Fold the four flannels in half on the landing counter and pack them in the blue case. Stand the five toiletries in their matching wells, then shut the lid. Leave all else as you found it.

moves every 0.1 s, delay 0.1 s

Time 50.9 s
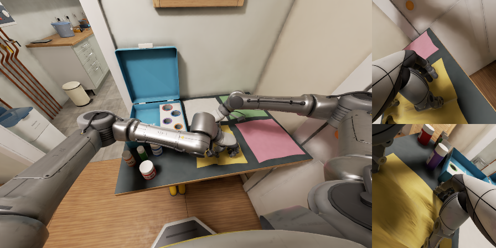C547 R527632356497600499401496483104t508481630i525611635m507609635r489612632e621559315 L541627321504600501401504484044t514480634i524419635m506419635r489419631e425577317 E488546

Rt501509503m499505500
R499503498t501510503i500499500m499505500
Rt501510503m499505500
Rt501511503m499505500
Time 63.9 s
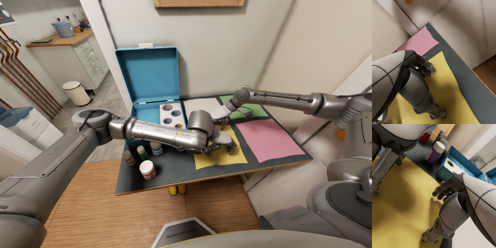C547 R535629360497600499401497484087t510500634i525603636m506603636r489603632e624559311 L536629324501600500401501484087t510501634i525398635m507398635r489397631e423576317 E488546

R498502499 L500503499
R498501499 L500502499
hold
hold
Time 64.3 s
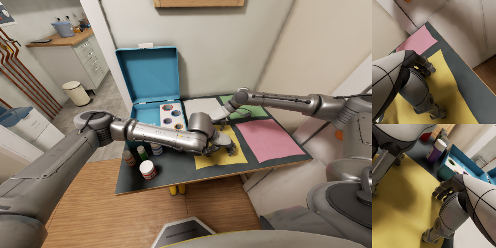C547 R535631360498600500401498484087t510499634i525603636m506603636r489603632e624560312 L537631324501600500401501484087t510501634i525398635m507398635r489397631e423577316 E488546

hold
R499501499 L499500498
R499502499 L499501498
R499502498 L499502499
R500502499
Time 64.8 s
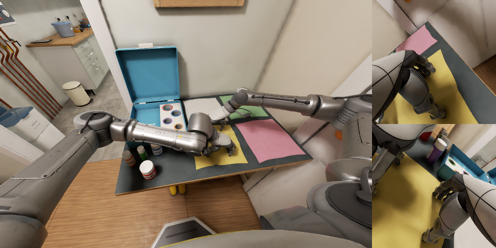C547 R534631360498600500401498484087t510499634i525603636m506603636r489603632e624560312 L537631324501600501401501484087t510501634i525398635m506397635r489397631e423577316 E488546

R500503499
L500502499
Lt500499500
R500504499t500501500 L499503499m500499500
hold
L499502499
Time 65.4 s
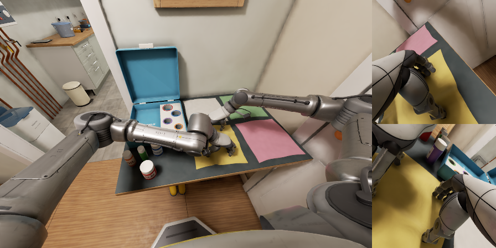C547 R535632361498600500401498484088t510499633i525603636m506603635r489603632e624560313 L537632324501600501401501484087t510501634i525398635m506397635r489397631e423578317 E488546

R500503499
Rt500501501
Lt500498500m501499501
hold
Rt500501500
Rt500503500i500499500m500499500r500497500
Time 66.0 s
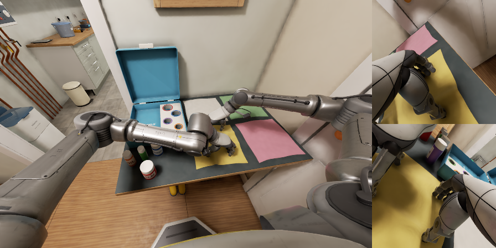C547 R535632361498600500401498484087t510499634i525603636m507603635r489603632e624560312 L537631324501600501401501483087t510501634i525398635m507397635r489397631e423578317 E488546

Rt500509501i500495501m500497500r500494500 Lt500497500i500503500m500502501r500501500
Rt500518501i500490501m500494500 Lt501494500i500506500m500505500r500505500
Rt501523500i500489500m500492500 Lt501491500i500509500m500509500r500508500
Rt501523500i499491500 Lt502489500i500510500m500512500r500510500
Rt501522499i499491500m500494500r500497500 Lt502487500i500511500m500500501r500510500
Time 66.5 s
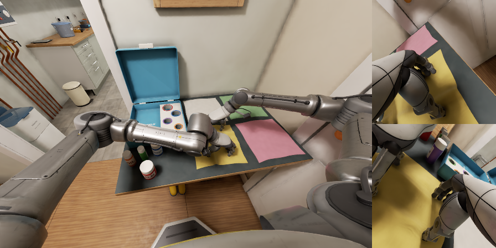C547 R535631361499600500401499484078t511503634i525596636m507599635r489598631e624560312 L537631324501600501401502484080t511498633i525404635m507399635r489402631e423578317 E488546

Rt501522499i500491500m500493500r500494500 Lt502487500i500511500m500498500r500511500
Rt501521498i500490499m500493499r500494500 Lt502488501i500511500r500511500
Rt501521497i500489498m500493499r500493500 Lt502488501i500510500r500511500
Rt501522496i500488498m500492499r500492500 Lt500500501i500505500r500505500
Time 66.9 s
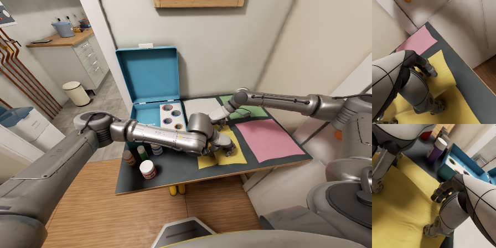C547 R535631361499600501401499484060t512513634i524588636m507590635r489592631e624560313 L537631324501600501401501484065t512488634i525414635m507400635r489416631e423578317 E488546

Rt501522497i500490499m500491500r500491500 Lt500501500i500505500r500503500
Rt501520497i500492500m500492500r500491500 Lt500493499m500503500r500493500
Rt501518497i499492499m500493500r500492500 Lt501484498i499508499m500506500
Rt501517496i499492498m500493499r500493500 Lt502476497i499512498m500508500
